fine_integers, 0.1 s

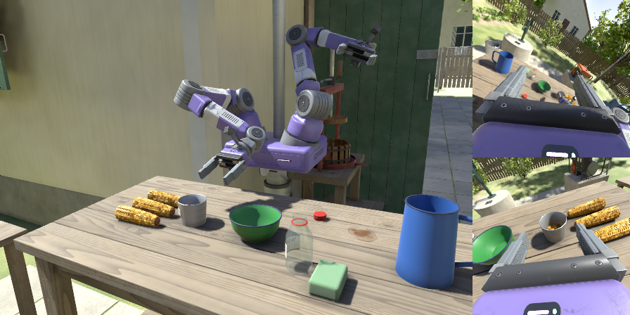R 553 20 913, 93 -17 -34, -18 -98 0, 94. L 172 347 1257, 100 2 -7, 5 -93 37, 94. Camera 1402 572 1252, -84 -47 -27, -48 88 -4
55269,2005,91334,24776,-2247,17487,9400,17222,34743,125676,20894,4287,19572,9400

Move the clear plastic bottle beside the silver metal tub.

55294,1991,91301,24777,-2217,17473,9400,17697,35242,125871,20879,4185,19612,9400
